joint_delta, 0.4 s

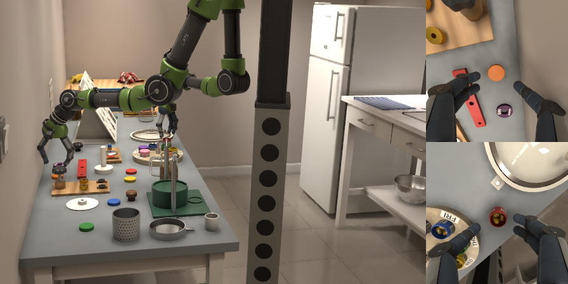R joints 38 -14 103 39 -100 78, 338 -335 67, 0 0 -100, -38 -92 0, 56, tips 0 -37 146, 12 36 147, -12 36 147. L joints -11 18 66 -13 -45 -160, 638 135 68, 1 0 -100, 100 6 1, 57, tips 0 38 146, 12 -36 147, -12 -37 147. Torso joints 811. Base. Camera -129 1826 665, 12 -95 -28, -99 -13 3

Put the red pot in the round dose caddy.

R500502477498517487496t500505499i500497500m500497500 L501505493503495500502t500502499i500499500m500500500 B500500500
